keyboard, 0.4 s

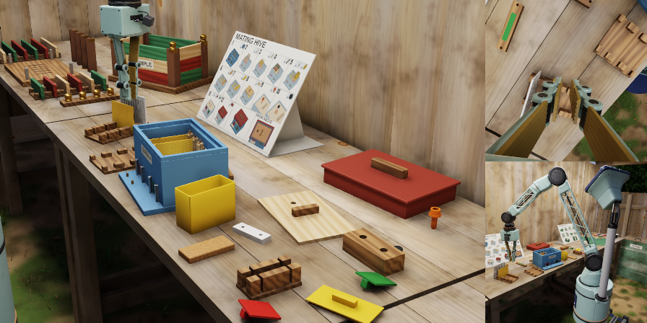R -324 488 1792, -1 100 -5, -52 -5 -85, 16. Base. Camera 634, 0 37 93, 100 0 0

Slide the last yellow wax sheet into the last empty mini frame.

> a29 f7 w58 e10
